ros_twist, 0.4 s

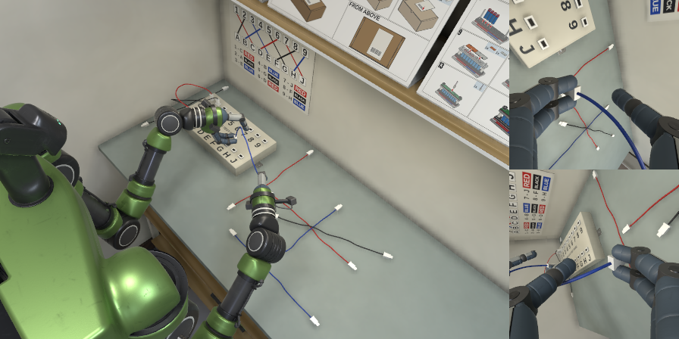R 561 16 190, 61 58 -54, -22 -53 -82, 38, tips 0 -28 145, 12 27 147, -12 27 147. L 632 225 210, 64 -22 -73, 64 -37 67, 37, tips 0 28 146, 12 -26 147, -12 -26 146. Base. Camera 4 -576 1218, 43 49 -76, 75 -66 0

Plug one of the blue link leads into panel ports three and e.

right_twist: {linear: {x: 0.075, y: 0.162, z: 0.045}, angular: {x: 0.64, y: -0.12, z: -0.33}}
right_gripper: {position: 0.038}
right_thumb: {thumb_x: 0.000, thumb_y: 0.000, thumb_z: 0.000}
right_index: {index_x: 0.000, index_y: 0.000, index_z: 0.000}
right_middle: {middle_x: 0.000, middle_y: 0.000, middle_z: 0.000}
left_twist: {linear: {x: 0.110, y: 0.182, z: 0.039}, angular: {x: -0.08, y: -0.26, z: 0.31}}
left_gripper: {position: 0.037}
left_thumb: {thumb_x: 0.000, thumb_y: 0.000, thumb_z: 0.000}
left_index: {index_x: 0.000, index_y: -0.004, index_z: 0.000}
left_middle: {middle_x: 0.000, middle_y: 0.000, middle_z: 0.003}
cmd_vel: {linear: {x: 0.000, y: 0.000}, angular: {z: 0.000}}
